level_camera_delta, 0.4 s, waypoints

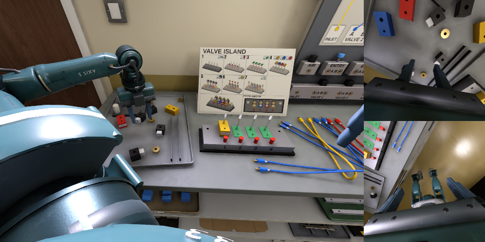R 264 149 101, 0 100 0, 70 0 -72, 110. L -146 348 437, 0 100 0, 91 0 40, 48. Base. Head 46 40. Camera 1355, 0 64 77, 100 0 0

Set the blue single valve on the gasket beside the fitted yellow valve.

R500500500500500500500 L351540503500473501500 B500500500 E499500
